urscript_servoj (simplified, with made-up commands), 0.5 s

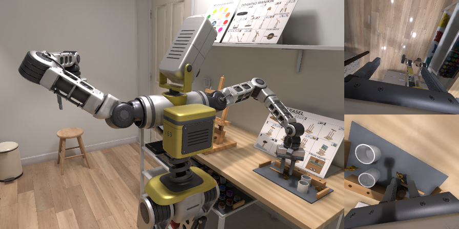R joints 152 78 58 108 -92 -60 -140, -185 -496 48, 0 1 -100, 75 66 1, 27. L joints -20 126 35 105 125 -90 32, 382 315 329, 0 0 -100, 0 -100 0, 110. Torso joints 465. Base. Camera -727 494 612, 81 -51 -29, -53 -85 3
right: servoj([2.6470, 1.3624, 1.0095, 1.8825, -1.6126, -1.0397, -2.4407])
right: rq_move(193)
left: servoj([-0.3508, 2.2072, 0.6042, 1.8327, 2.1856, -1.5665, 0.5651])
left: rq_move(0)
set_torso([0.465])
set_base([0.000, 0.000, 0.0000])

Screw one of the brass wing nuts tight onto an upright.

right: servoj([2.6523, 1.3777, 1.0163, 1.8698, -1.5878, -1.0239, -2.4921])
